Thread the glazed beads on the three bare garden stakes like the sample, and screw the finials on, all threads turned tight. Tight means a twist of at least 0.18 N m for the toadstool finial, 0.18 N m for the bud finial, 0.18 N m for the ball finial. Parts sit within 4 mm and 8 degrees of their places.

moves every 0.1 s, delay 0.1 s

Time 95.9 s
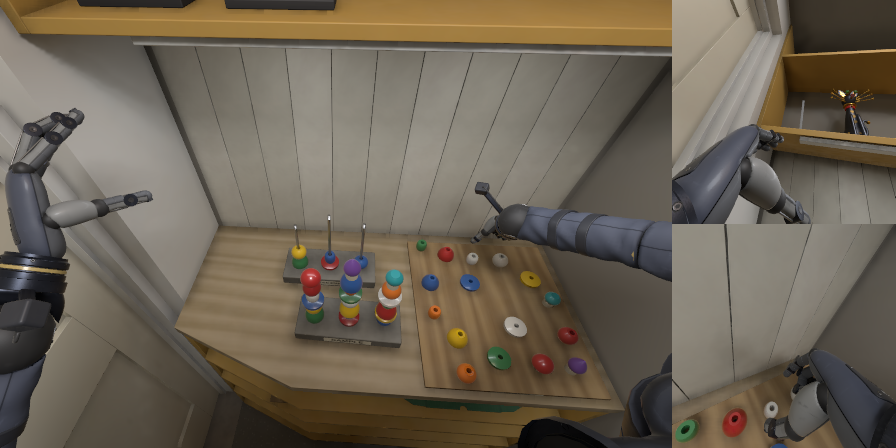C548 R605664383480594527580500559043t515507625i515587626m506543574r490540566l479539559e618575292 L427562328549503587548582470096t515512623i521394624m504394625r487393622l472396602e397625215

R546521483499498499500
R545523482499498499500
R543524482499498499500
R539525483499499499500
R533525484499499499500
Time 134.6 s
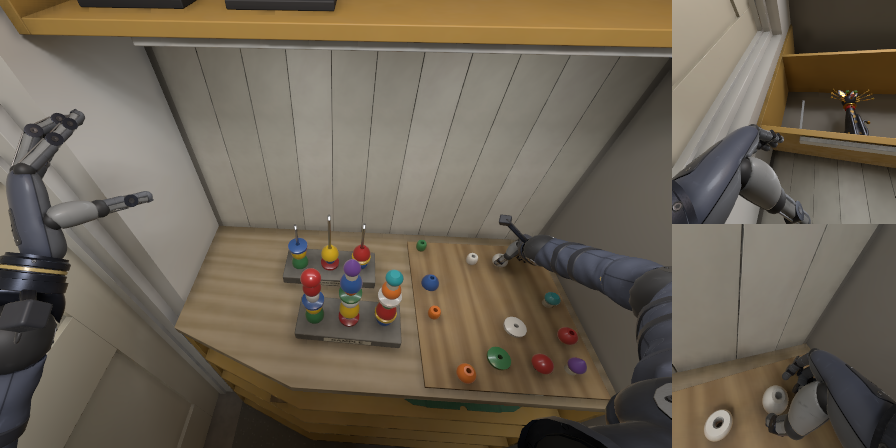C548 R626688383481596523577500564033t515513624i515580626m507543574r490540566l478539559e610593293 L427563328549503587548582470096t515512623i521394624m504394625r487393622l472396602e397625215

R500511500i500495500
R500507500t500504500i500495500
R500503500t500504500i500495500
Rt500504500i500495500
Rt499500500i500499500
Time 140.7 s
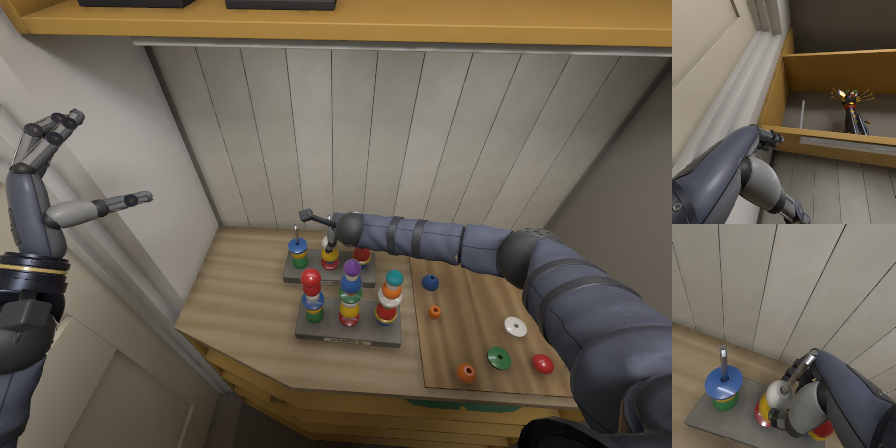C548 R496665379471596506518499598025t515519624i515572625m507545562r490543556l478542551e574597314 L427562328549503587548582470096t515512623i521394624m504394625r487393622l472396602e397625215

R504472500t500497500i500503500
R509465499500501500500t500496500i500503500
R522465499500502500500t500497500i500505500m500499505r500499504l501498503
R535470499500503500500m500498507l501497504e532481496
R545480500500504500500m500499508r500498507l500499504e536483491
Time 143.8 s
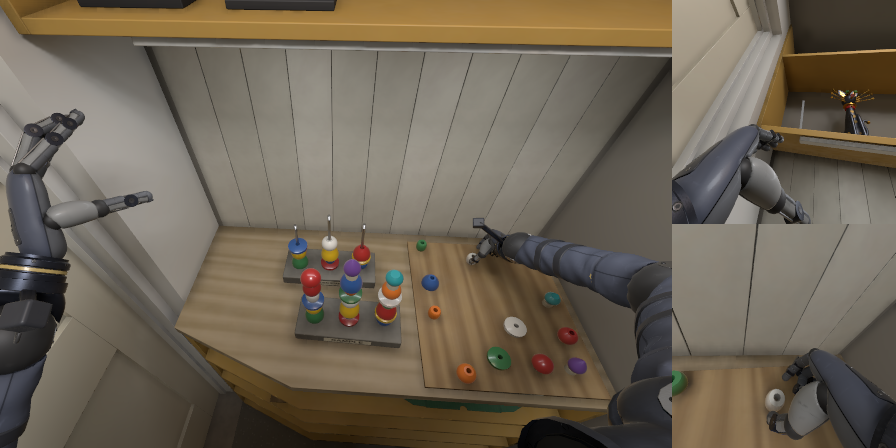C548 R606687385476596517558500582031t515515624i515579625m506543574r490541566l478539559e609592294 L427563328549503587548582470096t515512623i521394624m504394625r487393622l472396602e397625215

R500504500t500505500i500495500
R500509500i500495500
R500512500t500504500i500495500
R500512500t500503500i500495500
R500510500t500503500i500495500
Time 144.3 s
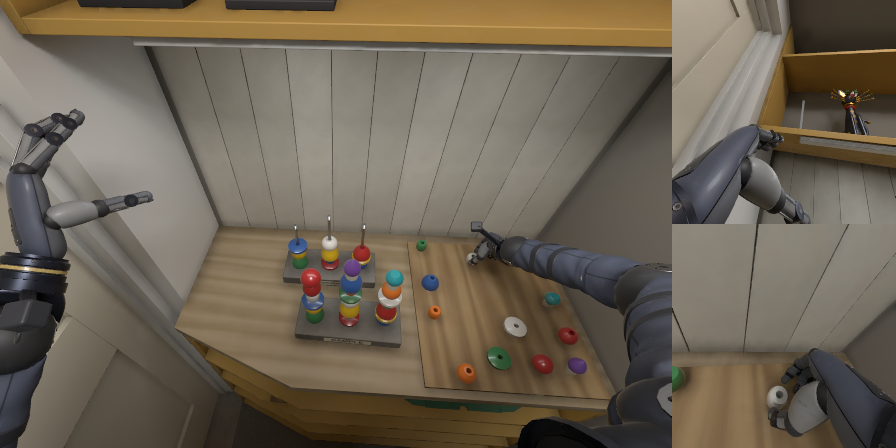C548 R606691385476596516558501582022t515520624i515573626m506543574r490541566l478539559e607594295 L427563328549503587548582470096t515512623i521394624m504394625r487393622l472396602e397625215

R500507500t500504500i500495500
Ri500494500
R500501500t500504500i500494500
Rt500499500i500499500
Rt500506499i501493498m500500499r500500499
Rt501513497i502487496m501500497r500500497l501501498
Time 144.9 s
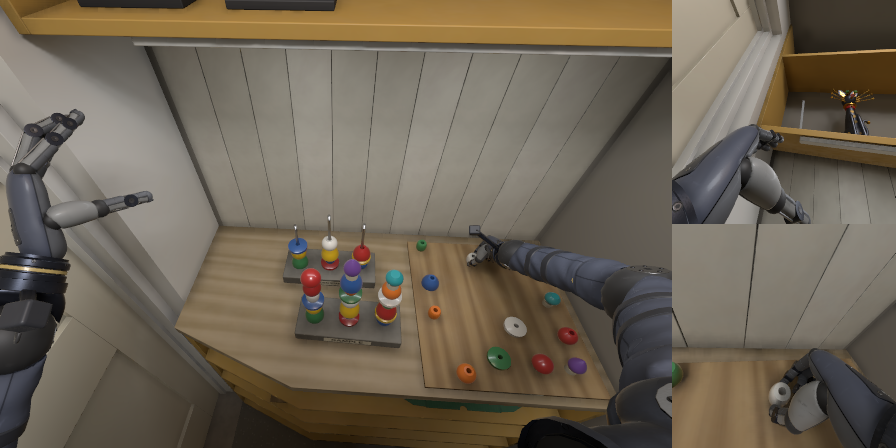C548 R606694385476596517558500582017t515523624i515567626m506543574r490541566l478539559e604596296 L427563328549503587548582470096t515512623i521394624m504394625r487393622l472396602e397625215

R499499500t501518496i502483495
R497493501m500500497r500500497l501501497
R494486503t501518495m500500497r500500497e508490500
R484479506m500500497l500500498e508487502
R472475510i502483495m500500497r500500497l500500498
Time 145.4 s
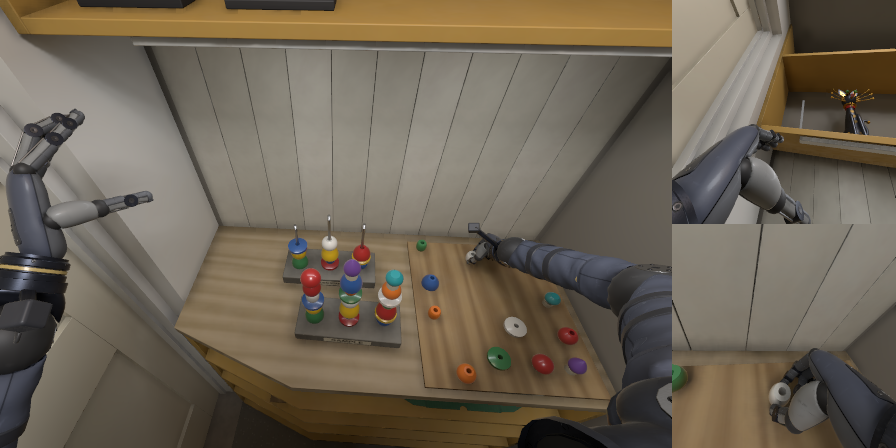C548 R604691386476596517558500582014t515525624i515565625m506543570r490541562l479540556e606594296 L427562328549503587548582470096t515512623i521394624m504394625r487393622l472396602e397625215

R463473512
R457475512m500500497r500501497l500501498
R454476512
R452478511500500500500m500500497r500501497l500501498
R452479510e487497514
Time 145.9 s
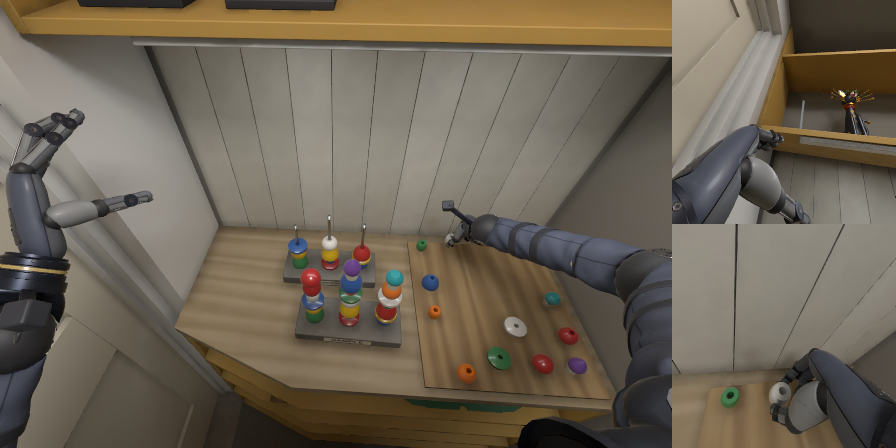C548 R584677392476596517558500582014t515526624i515566626m507543565r490541558l478541553e606590299 L427562328549503587548582470096t515512623i521394624m504394625r487393622l472396602e397625215

R451480509e485497514
R452479507t501516496m500501499r500501499l500501499e483499514
R451480505e481500514
R451481504e479500515
R450481503e478501514
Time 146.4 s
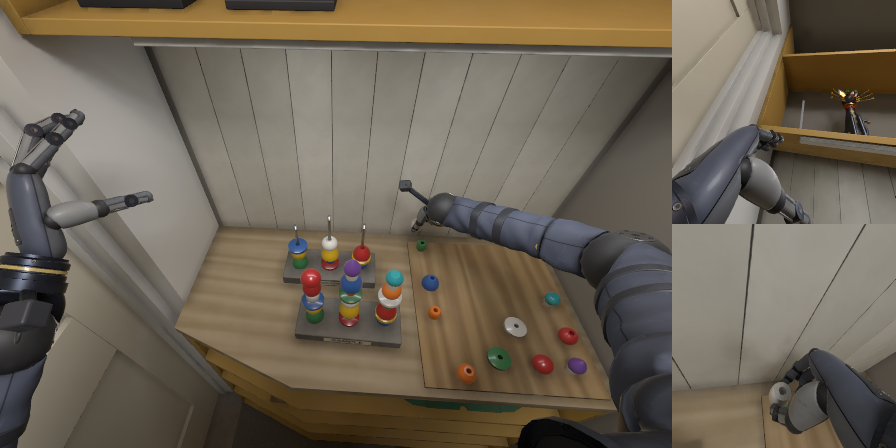C548 R554664397476596517558500581014t515526624i515566625m507544563r490542556l478542551e595590308 L427563328549503587548582470096t515512623i521394624m504394625r487393622l472396602e398625215

R450481502e476501514
R450481500e474500514
R450482498e473499513
R450482497e471499513
R451483495e470499512
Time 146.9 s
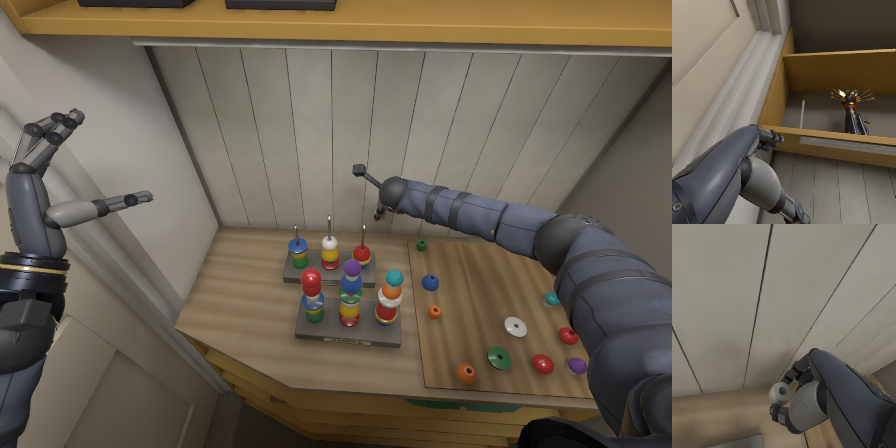C548 R529655397476596517558500582014t515526624i515566625m507544563r490542556l478542551e583589314 L427562328549503587548582470096t515512623i521394624m504394625r487393622l472396602e397625215

R451483493e468498511
R450484491e467498509
R450485489e466498508
R451486487e465498507
R452487485e466498504
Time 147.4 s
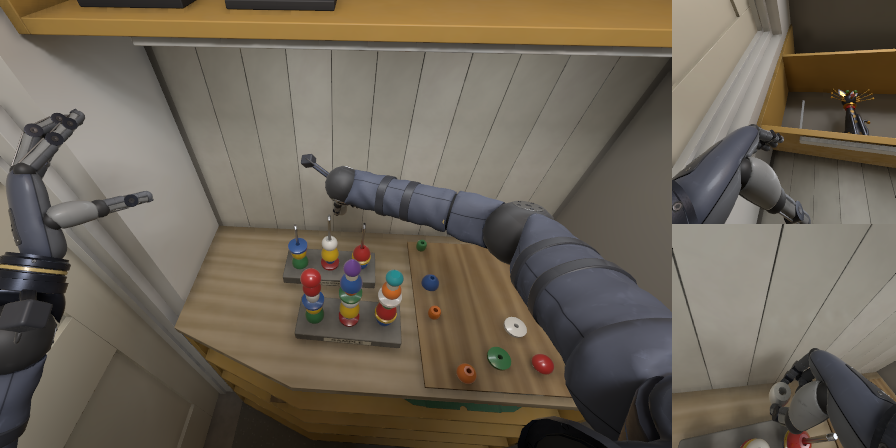C548 R502646393476596517558500581014t515526624i515566625m507544563r490542556l478542551e565589320 L427563328549503587548582470096t515512623i521394624m504394625r487393622l472396602e397625215

R455491482e467500502
R460493481e470500500
R468497482e476501499
R477500484
R486502489
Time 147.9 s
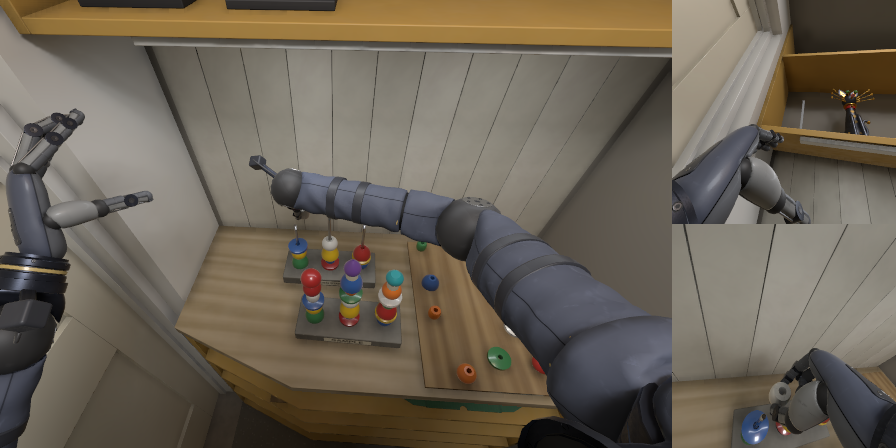C548 R478641384476596517558500582014t515526624i515566625m507544563r490542556l478542551e549588321 L427562328549503587548582470096t515512623i521394624m504394625r487393622l472396602e398625215

R492502493
R497501497
R499500499
hold
hold
R500503500
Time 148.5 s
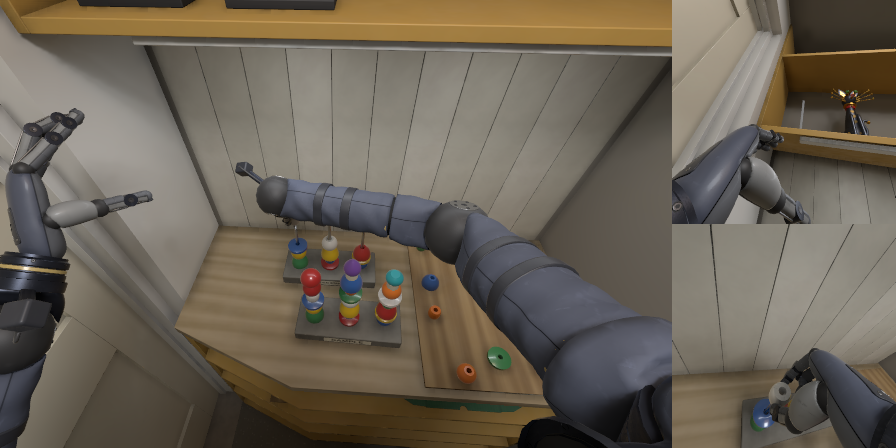C548 R474642380476596517558500582014t515526624i515566625m507544563r490542556l478542551e545589320 L427562328549503587548582470096t515512623i521394624m504394625r487393622l472396602e397625215

R501507500
R501513499
R500519499
R500528499
R500534500
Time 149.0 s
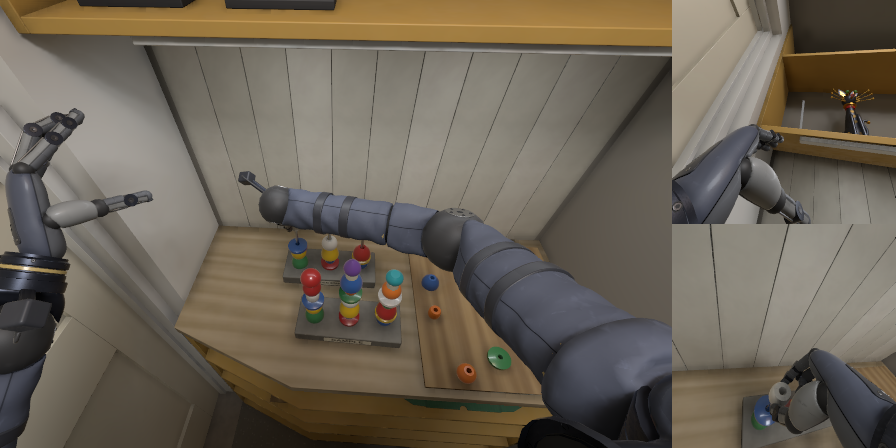C548 R474649380476596517558500582014t515526624i515566625m507544563r490542556l478542551e544592319 L427562328549503587548582470096t515512623i521394624m504394625r487393622l472396602e397625215

R500533500e492510493
R500526500e493507495
R501518499
R501512499
R500506500
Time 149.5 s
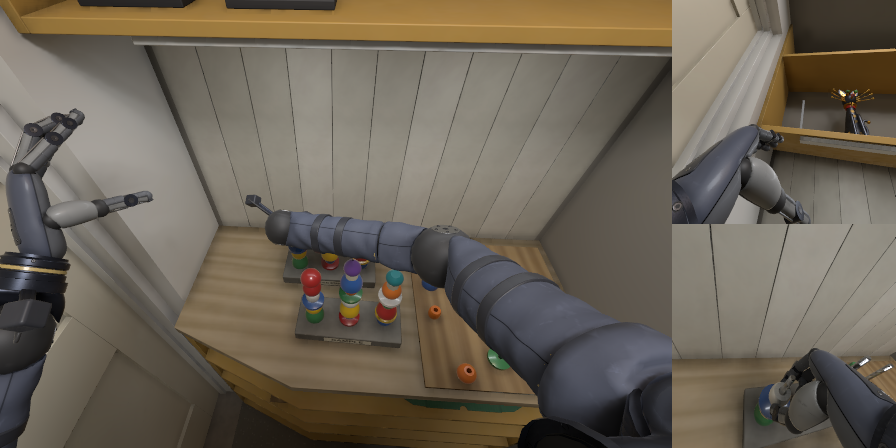C548 R474664380476596517558500582014t515526624i515566625m507544563r490542556l478542551e541597315 L427562328549503587548582470096t515512623i521394624m504394625r487393622l472396602e397625215

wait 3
Rt500512497i502487496
Rt500504499i501495499
R500494500t500499500i500501500
R501485499t500498500i500502500
R501472499t500497500i500503500
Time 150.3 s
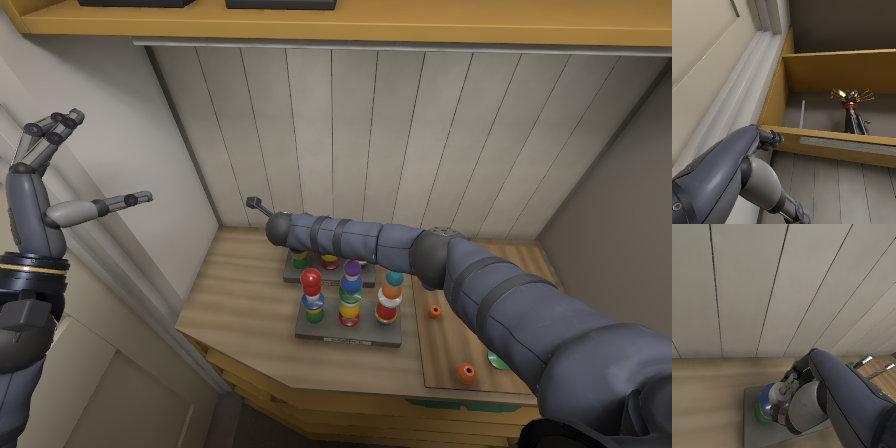C548 R474664380476596517558500582016t515524624i515567626m507544563r490542556l478542551e540598315 L427562328549503587548582470096t515512623i521394624m504394625r487393622l472396602e397625215

R503463499t500496500i500504500
R509456499t500492500i500510500m500499505r500500503l501498502e519482511
R517455499501500501500m500500506r500499504l500499503e526480512
R528461501501500502500t500496500m500501507r500500505l500499504
R538469503501500502500m500500506r500500504l500499503
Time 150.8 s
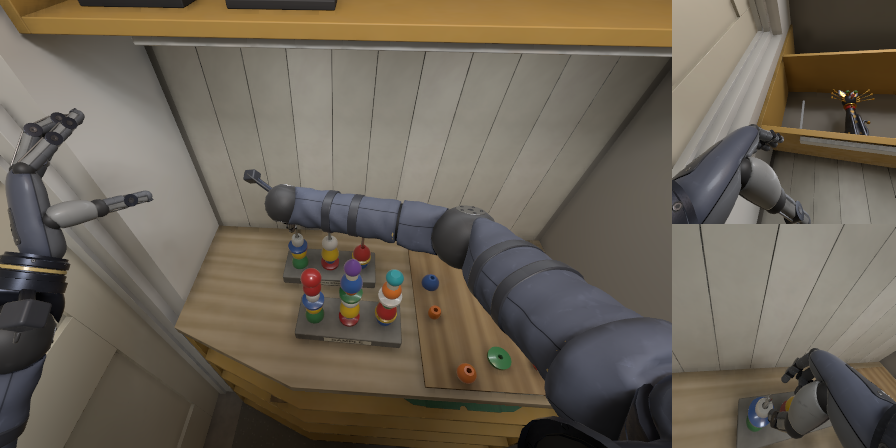C548 R478643380475595518558500582028t515517624i515577626m507544567r490542559l478541553e550590320 L427562328549503587548582470096t515512623i521394624m504394625r487393622l472396602e398625215

R545478506501500502500m500499505r500500504l501498504
R549487507501500502500r500500502e548492495
R550496508502500503500r500500502l501499503e548494491
R550502509503500504500e547497487
R549509509502500504500r500499501e543500484
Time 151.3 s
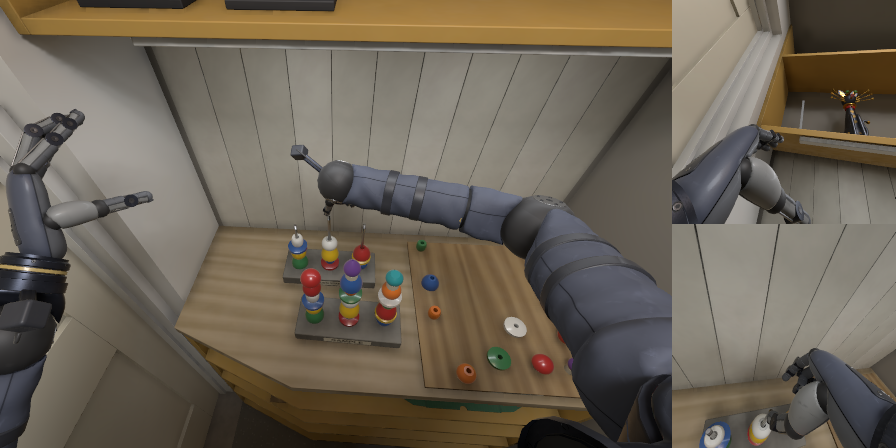C548 R502633383471594521558500581030t515515624i515579626m507543574r490542564l479539558e575586319 L427563328549503587548582470096t515512623i521394624m504394625r487393622l472396602e397625215

R548514509502500503500r500499501e539500482
R547518509503500503500e535500481
R546521509503500504500r500499501
R544525510503500504500
R543527510503500504500
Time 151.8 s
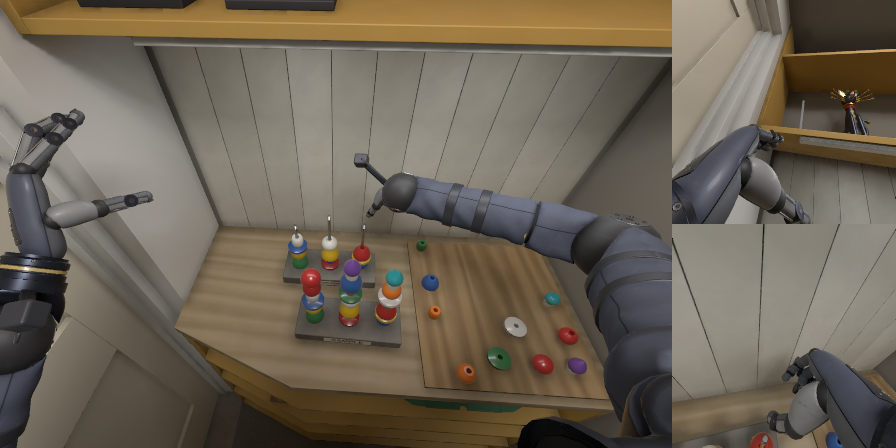C548 R529641388465590525558500582030t515515624i515579626m507543574r490541565l479538559e596586309 L427563328549503587548582470096t515512623i521394624m504394625r487393622l472396602e397625215

R541530509503500504500
R539531510503500504500e513504487
R537533510502500504500e508505490
R536536509502500503500e503509492
R533538508503500503500e498513494
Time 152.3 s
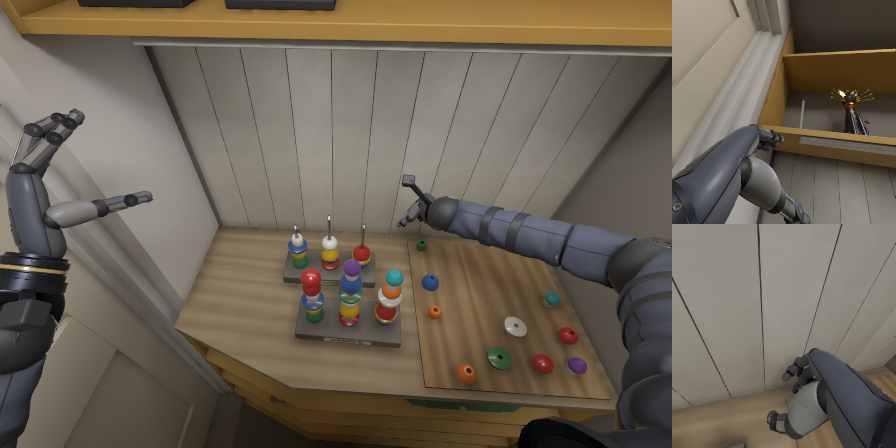C548 R551658394458586529558500582030t515515624i515579626m507543574r490540566l479538559e605589301 L427562328549503587548582470096t515512623i521394624m504394625r487393622l472396602e397625215

R530539508503501503500
R526538507502501502500
R521535505501500502500
R515530503501500501500
R510524502
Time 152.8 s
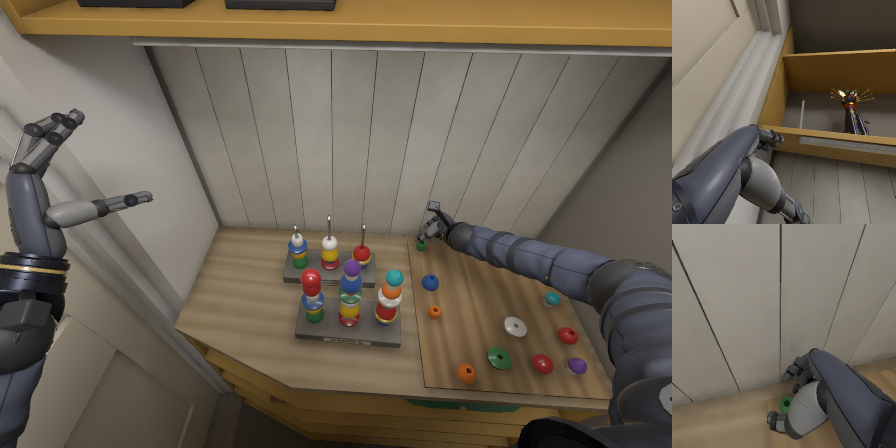C548 R567679398453582532558500582030t515515624i515579626m507543574r490540566l479538559e600598299 L427562328549503587548582470096t515512623i521394624m504394625r487393622l472396602e397625215

R505517501
R502510500
hold
hold
hold
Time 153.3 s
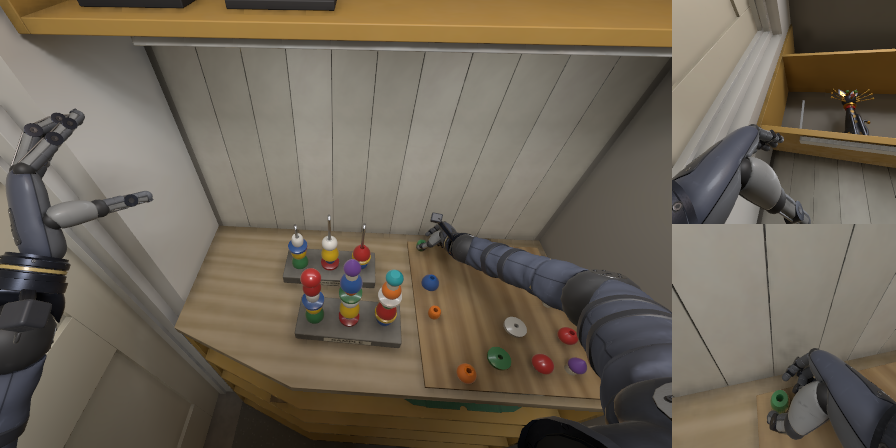C548 R570687398453582533558500582030t515515624i515579626m507543574r490540566l479538559e595603299 L427562328549503587548582470096t515512623i521394624m504394625r487393622l472396602e397625215

hold
R500500500
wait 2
Re499508494
Re498513490
Re497512491
Re496511492
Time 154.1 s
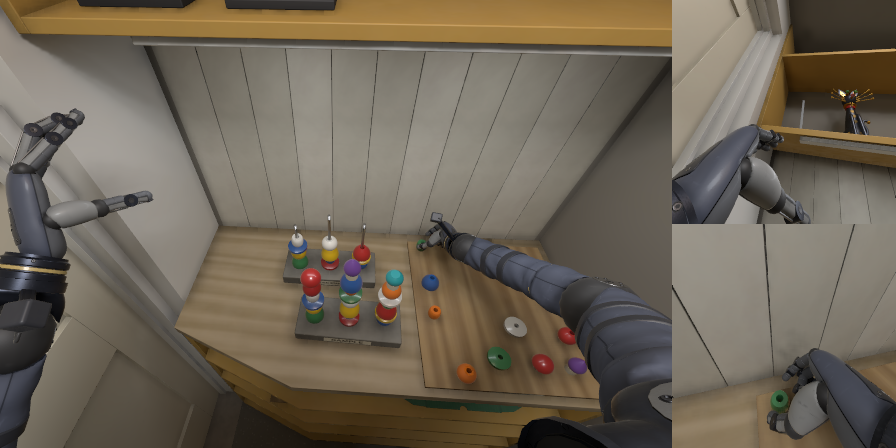C548 R570687398454582533558500582030t515515624i515579626m507543574r490540566l479538559e595606296 L427562328549503587548582470096t515512623i521394624m504394625r487393622l472396602e397625215

Re495512491
Re494512491
Re493512492
Re492513492
Re491513492
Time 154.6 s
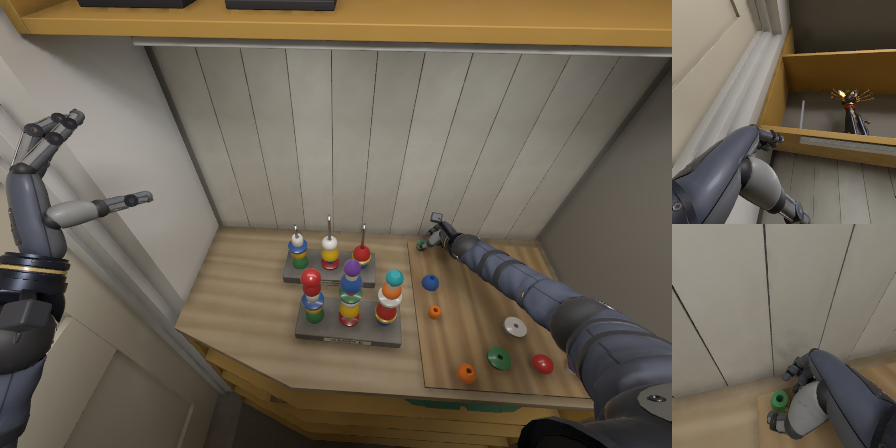C548 R570687398454582533558500582030t515515624i515579626m507543574r490540566l479538559e592612292 L427563328549503587548582470096t515512623i521394624m504394625r487393622l472396602e397625215

Re491511493
hold
hold
hold
hold
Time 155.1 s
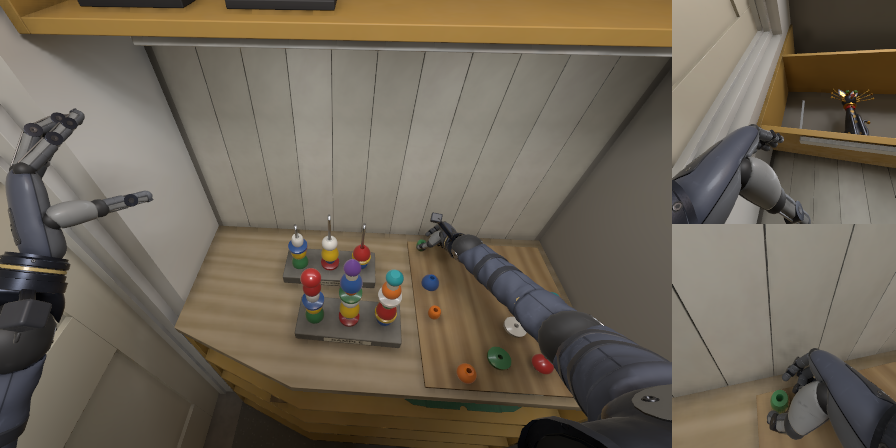C548 R570687398454582533558500582030t515515624i515579626m507543574r490540566l479538559e588616289 L427562328549503587548582470096t515512623i521394624m504394625r487393622l472396602e397625215

R500504500t500505500i500494500
R500509500
R500512500i500494500
R500512500t500504500i500494500
R500510500i500494500
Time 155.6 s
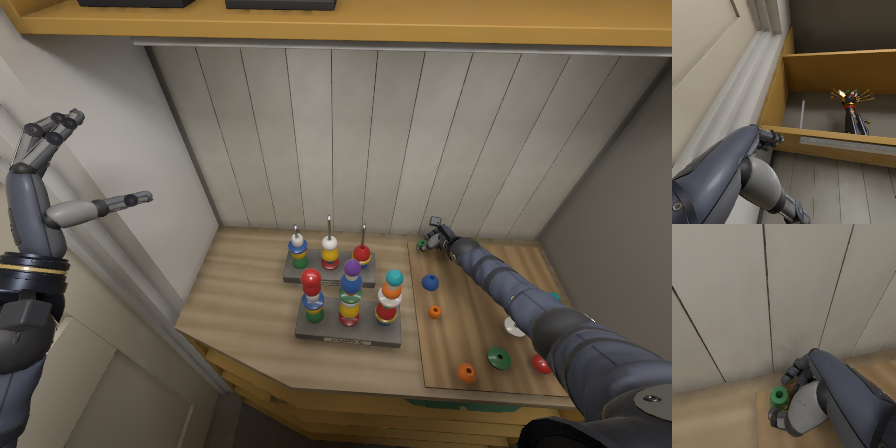C548 R570691398454582533558500582023t515520624i515572626m507543574r490540566l479538559e586617291 L427562328549503587548582470096t515512623i521394624m504394625r487393622l472396602e397625215

R500506500t500504500i500494500
R500503500t500504500i500493500
Rt500504500i501493500
Ri501495498
Rt501510498i502490497m500500498r500500498l500501499
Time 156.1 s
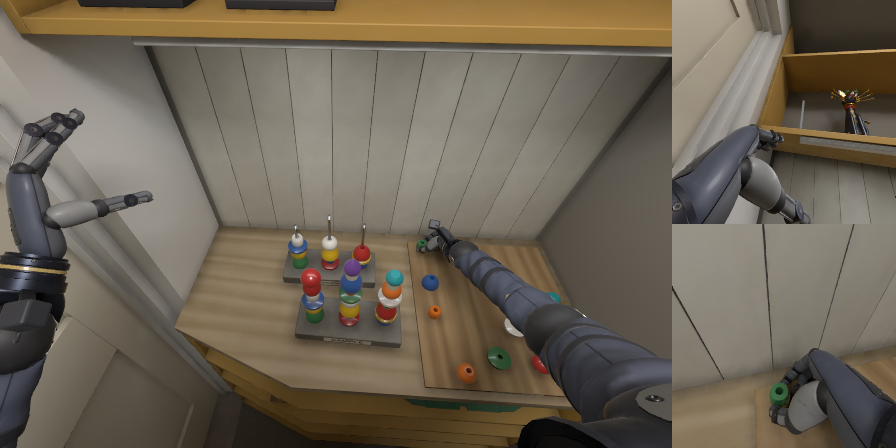C548 R570693399454582533558500582016t515523625i515565626m507543574r490540566l479538559e584616292 L427562328549503587548582470096t515512623i521394624m504394625r487393622l472396602e397625215

Rt501517495i502484494m500500497r500500497l501500497
Rt501518495m500500497l501500497
R500494499t501518495i502483494m500500497r500500497l501500497
R498486499500499501500i503483495m500500497r500500497l500500497
R495475498500498501500m500500497
